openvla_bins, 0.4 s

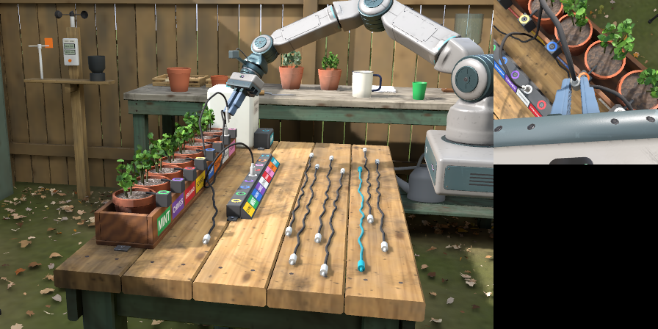R -50 -162 1770, -48 86 -18, -64 -20 74, 12. Base. Camera 487, 1 -97 -25

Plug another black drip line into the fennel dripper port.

107 161 134 117 136 145 0 128 128 128
